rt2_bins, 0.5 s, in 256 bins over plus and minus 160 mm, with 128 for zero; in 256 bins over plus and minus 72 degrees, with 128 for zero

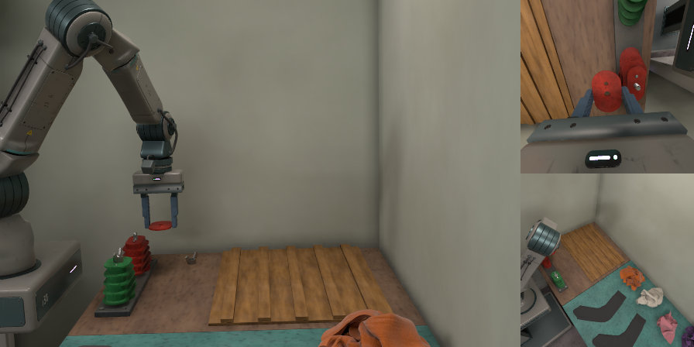R 359 215 124, 0 0 -100, -100 0 0, 51. Base. Camera 605 -1321 478, -1 99 -16, 100 0 -3

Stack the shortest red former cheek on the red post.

0 123 130 128 128 128 128 159 128 128 128
